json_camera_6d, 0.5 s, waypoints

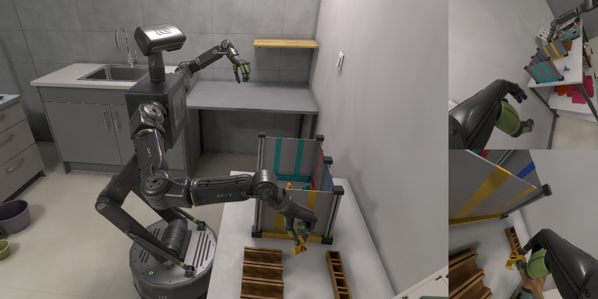R 223 263 833, 12 97 19, 94 -18 31, 0, tips 15 35 124, 16 57 125, 6 44 65, -10 41 57, -21 40 52. L 97 -377 1560, 19 96 22, -52 -9 85, 44, tips 15 -17 124, 23 -76 125, 6 -76 125, -10 -40 66, -21 -39 60. Base. Camera 793, 0 -87 -50
{"right": {"position": [0.223, 0.263, 0.833], "rotation": [-0.333, -0.142, 0.932, 0.935, -0.176, 0.308], "gripper": 0.000, "thumb": [0.015, 0.035, 0.124], "index": [0.016, 0.057, 0.125], "middle": [0.006, 0.044, 0.065], "ring": [-0.010, 0.041, 0.057], "little": [-0.021, 0.040, 0.052]}, "left": {"position": [0.097, -0.377, 1.560], "rotation": [-0.835, 0.280, -0.474, -0.515, -0.093, 0.852], "gripper": 0.044, "thumb": [0.015, -0.017, 0.124], "index": [0.023, -0.076, 0.125], "middle": [0.006, -0.076, 0.125], "ring": [-0.010, -0.040, 0.066], "little": [-0.021, -0.039, 0.060]}, "base": [0.000, 0.000, 0.000]}

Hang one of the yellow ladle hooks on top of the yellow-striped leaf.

{"right": {"position": [0.206, 0.188, 0.853], "rotation": [-0.637, -0.056, 0.769, 0.736, -0.341, 0.585], "gripper": 0.000, "thumb": [0.017, 0.046, 0.120], "index": [0.018, 0.047, 0.122], "middle": [0.006, 0.044, 0.064], "ring": [-0.010, 0.042, 0.056], "little": [-0.021, 0.040, 0.052]}, "left": {"position": [0.097, -0.377, 1.560], "rotation": [-0.833, 0.283, -0.476, -0.517, -0.089, 0.851], "gripper": 0.045, "thumb": [0.015, -0.016, 0.124], "index": [0.023, -0.076, 0.125], "middle": [0.006, -0.076, 0.125], "ring": [-0.010, -0.040, 0.065], "little": [-0.021, -0.039, 0.060]}, "base": [0.000, 0.000, 0.000]}
